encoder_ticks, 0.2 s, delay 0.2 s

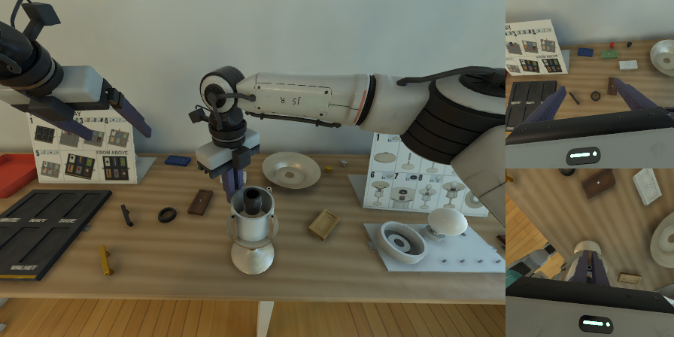R joints 103 2 -95 75 -76 89 26, 466 46 195, 0 0 -100, 72 -70 0, 10. L joints 128 62 -104 111 -95 82 54, 533 312 342, 57 6 -82, 10 -99 0, 120. Torso joints 400. Base. Head 0 39. Camera 156 0 541, 78 0 -63, 0 -100 0
3223,2073,964,2898,1181,3060,2344,10,3509,2752,862,3309,969,2976,2664,120,400,0,0,2048,2048,2492

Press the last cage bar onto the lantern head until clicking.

3224,2071,963,2896,1182,3063,2344,30,3508,2752,862,3309,969,2975,2664,120,400,0,0,2048,2048,2492
